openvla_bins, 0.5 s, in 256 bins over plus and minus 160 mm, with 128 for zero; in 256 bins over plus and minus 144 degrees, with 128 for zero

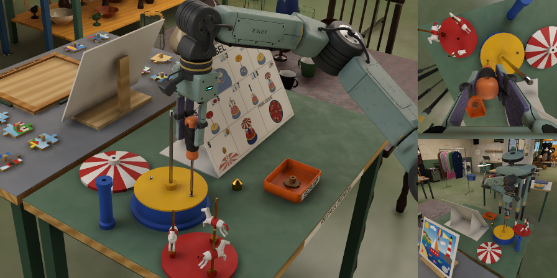R -35 -12 1189, -6 87 49, -67 -40 63, 31. Base. Camera 835, 4 -85 -52

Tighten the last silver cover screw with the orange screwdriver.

128 127 129 126 156 145 48 128 128 128
